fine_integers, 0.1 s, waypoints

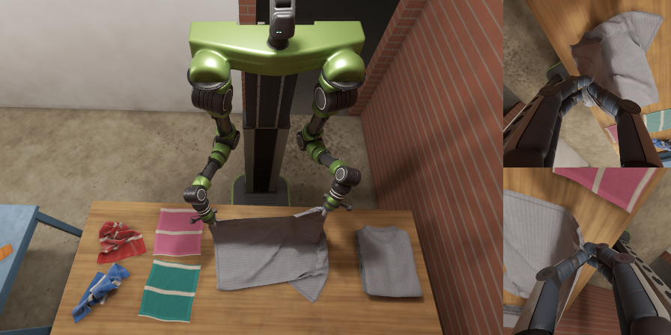R 383 -273 1006, -7 7 -99, -88 -47 3, 0, tips 0 -7 146, 12 4 147, -12 5 148. L 379 252 1136, 2 -1 -100, 85 -53 2, 0, tips 0 9 146, 12 -4 147, -12 -4 147. Base. Camera 752 -91 2293, -46 1 -89, 1 100 0
38306,-27319,100568,-26616,16101,1527,0,0,-698,14619,1152,374,14714,-1152,537,14799,37865,25200,113624,27352,15093,266,0,0,935,14581,1151,-404,14723,-1151,-437,14739,0,0,0

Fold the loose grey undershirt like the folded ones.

35264,-27262,97411,-27155,16067,2764,0,0,2185,12833,1151,-1876,13473,-1151,-2013,13404,34639,25239,110419,27942,15110,-1283,0,0,-2007,12808,1152,1853,13457,-1151,1877,13382,0,-20,-1
